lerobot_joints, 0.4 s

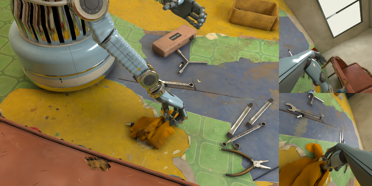R joints 48 22 -35 30 11 -9 -8, 569 -240 65, -8 -52 -85, 77 51 -39, 0, tips 15 85 124, 25 96 126, 6 97 127, -11 92 122, -28 95 107. L joints 30 34 -41 73 10 44 113, 528 21 378, -13 -98 17, -99 14 4, 108, tips 16 -23 126, 25 -155 127, 7 -155 127, -11 -156 122, -28 -156 103. Torso joints 23. Camera 601 -732 836, -18 59 -78, 95 31 1
{"right_j1.pos": 48.2, "right_j2.pos": 21.5, "right_j3.pos": -35.0, "right_j4.pos": 30.4, "right_j5.pos": 11.4, "right_j6.pos": -9.2, "right_j7.pos": -7.9, "right_grip.pos": 0, "right_thumb_x.pos": 15.4, "right_thumb_y.pos": 84.5, "right_thumb_z.pos": 124.4, "right_index_x.pos": 24.8, "right_index_y.pos": 96.3, "right_index_z.pos": 126.3, "right_middle_x.pos": 5.7, "right_middle_y.pos": 97.3, "right_middle_z.pos": 126.8, "right_ring_x.pos": -11.1, "right_ring_y.pos": 91.9, "right_ring_z.pos": 122.4, "right_little_x.pos": -28.1, "right_little_y.pos": 95.1, "right_little_z.pos": 106.5, "left_j1.pos": 30.1, "left_j2.pos": 34.3, "left_j3.pos": -40.6, "left_j4.pos": 73.0, "left_j5.pos": 9.6, "left_j6.pos": 44.3, "left_j7.pos": 112.8, "left_grip.pos": 100, "left_thumb_x.pos": 16.1, "left_thumb_y.pos": -22.8, "left_thumb_z.pos": 126.3, "left_index_x.pos": 24.9, "left_index_y.pos": -155.2, "left_index_z.pos": 127.3, "left_middle_x.pos": 6.5, "left_middle_y.pos": -155.1, "left_middle_z.pos": 127.3, "left_ring_x.pos": -11.4, "left_ring_y.pos": -155.8, "left_ring_z.pos": 122.5, "left_little_x.pos": -28.0, "left_little_y.pos": -155.7, "left_little_z.pos": 103.1, "t1.pos": 22.8}

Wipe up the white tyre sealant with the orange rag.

{"right_j1.pos": 45.3, "right_j2.pos": 30.3, "right_j3.pos": -36.5, "right_j4.pos": 58.0, "right_j5.pos": 28.0, "right_j6.pos": -33.8, "right_j7.pos": -8.8, "right_grip.pos": 0, "right_thumb_x.pos": 17.9, "right_thumb_y.pos": 99.0, "right_thumb_z.pos": 117.6, "right_index_x.pos": 22.7, "right_index_y.pos": 85.5, "right_index_z.pos": 123.1, "right_middle_x.pos": 5.7, "right_middle_y.pos": 90.6, "right_middle_z.pos": 124.7, "right_ring_x.pos": -11.1, "right_ring_y.pos": 91.8, "right_ring_z.pos": 122.4, "right_little_x.pos": -28.0, "right_little_y.pos": 95.8, "right_little_z.pos": 106.4, "left_j1.pos": 30.1, "left_j2.pos": 34.3, "left_j3.pos": -40.6, "left_j4.pos": 72.9, "left_j5.pos": 9.6, "left_j6.pos": 44.3, "left_j7.pos": 112.8, "left_grip.pos": 100, "left_thumb_x.pos": 16.1, "left_thumb_y.pos": -22.8, "left_thumb_z.pos": 126.3, "left_index_x.pos": 24.9, "left_index_y.pos": -155.3, "left_index_z.pos": 127.3, "left_middle_x.pos": 6.5, "left_middle_y.pos": -155.1, "left_middle_z.pos": 127.3, "left_ring_x.pos": -11.4, "left_ring_y.pos": -155.8, "left_ring_z.pos": 122.5, "left_little_x.pos": -28.0, "left_little_y.pos": -155.7, "left_little_z.pos": 103.1, "t1.pos": 23.0}
